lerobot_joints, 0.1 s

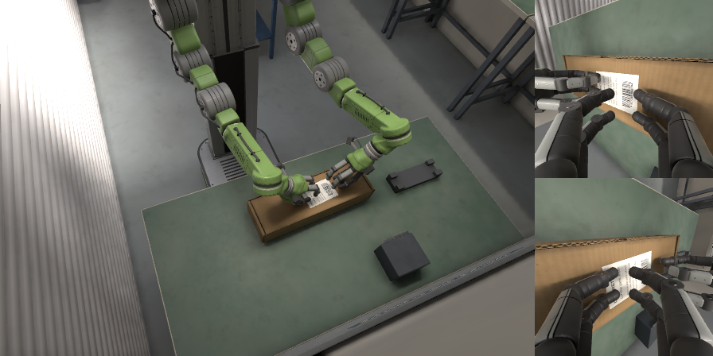R joints -9 26 46 21 73 -106 -49, 625 49 957, -1 64 -77, -3 77 64, 14, tips 18 -15 146, 18 15 147, -18 15 147, -18 -14 146. L joints 11 27 39 36 87 -132 -42, 628 147 976, 2 -62 -79, -3 79 -62, 26, tips 19 21 147, 18 -21 147, -18 -21 147, -18 21 147. Torso joints 748. Base. Camera 1005 -302 1936, -43 22 -88, 37 93 4
{"right_j1.pos": -8.8, "right_j2.pos": 26.2, "right_j3.pos": 46.2, "right_j4.pos": 21.2, "right_j5.pos": 73.1, "right_j6.pos": -106.0, "right_j7.pos": -49.1, "right_grip.pos": 11, "right_thumb_x.pos": 18.4, "right_thumb_y.pos": -14.6, "right_thumb_z.pos": 146.2, "right_index_x.pos": 18.4, "right_index_y.pos": 14.9, "right_index_z.pos": 146.7, "right_middle_x.pos": -18.4, "right_middle_y.pos": 14.8, "right_middle_z.pos": 146.7, "right_ring_x.pos": -18.4, "right_ring_y.pos": -13.9, "right_ring_z.pos": 146.1, "left_j1.pos": 10.7, "left_j2.pos": 26.9, "left_j3.pos": 39.1, "left_j4.pos": 35.6, "left_j5.pos": 86.9, "left_j6.pos": -131.6, "left_j7.pos": -41.5, "left_grip.pos": 20, "left_thumb_x.pos": 18.8, "left_thumb_y.pos": 20.7, "left_thumb_z.pos": 147.0, "left_index_x.pos": 18.4, "left_index_y.pos": -20.9, "left_index_z.pos": 146.9, "left_middle_x.pos": -18.4, "left_middle_y.pos": -20.6, "left_middle_z.pos": 146.8, "left_ring_x.pos": -18.4, "left_ring_y.pos": 20.8, "left_ring_z.pos": 147.0, "t1.pos": 748.4, "forward.pos": 0.0, "left.pos": 0.0, "turn_left.pos": 0.0}

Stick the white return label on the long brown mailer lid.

{"right_j1.pos": -8.9, "right_j2.pos": 26.6, "right_j3.pos": 45.1, "right_j4.pos": 20.8, "right_j5.pos": 72.8, "right_j6.pos": -105.7, "right_j7.pos": -49.5, "right_grip.pos": 19, "right_thumb_x.pos": 19.1, "right_thumb_y.pos": -25.1, "right_thumb_z.pos": 149.2, "right_index_x.pos": 18.4, "right_index_y.pos": 14.9, "right_index_z.pos": 146.7, "right_middle_x.pos": -18.4, "right_middle_y.pos": 15.1, "right_middle_z.pos": 146.8, "right_ring_x.pos": -18.4, "right_ring_y.pos": -31.6, "right_ring_z.pos": 150.0, "left_j1.pos": 11.0, "left_j2.pos": 27.5, "left_j3.pos": 38.8, "left_j4.pos": 35.1, "left_j5.pos": 87.0, "left_j6.pos": -131.7, "left_j7.pos": -41.7, "left_grip.pos": 20, "left_thumb_x.pos": 18.7, "left_thumb_y.pos": 21.2, "left_thumb_z.pos": 147.3, "left_index_x.pos": 18.4, "left_index_y.pos": -20.6, "left_index_z.pos": 147.0, "left_middle_x.pos": -18.4, "left_middle_y.pos": -21.4, "left_middle_z.pos": 147.1, "left_ring_x.pos": -18.4, "left_ring_y.pos": 20.7, "left_ring_z.pos": 147.1, "t1.pos": 747.9, "forward.pos": -0.2, "left.pos": -0.2, "turn_left.pos": 0.0}
